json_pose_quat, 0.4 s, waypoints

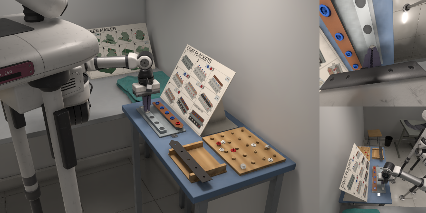R 656 86 41, 0 -1 -100, -93 36 0, 3. Camera -254 -898 741, 63 63 -46, 70 -71 -1
{"arm": {"position": [0.656, 0.086, 0.041], "rotation": [0.003, 0.567, -0.824, 0.004], "gripper": 0.003}}

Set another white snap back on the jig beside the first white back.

{"arm": {"position": [0.656, 0.086, 0.035], "gripper": 0.000}}
